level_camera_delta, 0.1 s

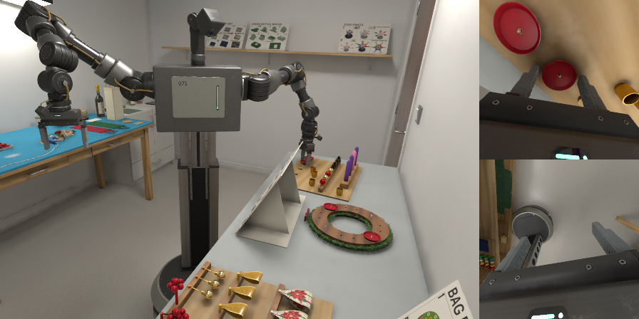R -572 331 974, 0 100 0, -99 0 -16, 110. L 404 614 1658, 0 100 0, 18 0 -98, 69. Base. Camera 645, 1 35 94, 100 -3 0

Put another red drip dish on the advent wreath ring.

R500500500 L500499500500500500461 B500500500
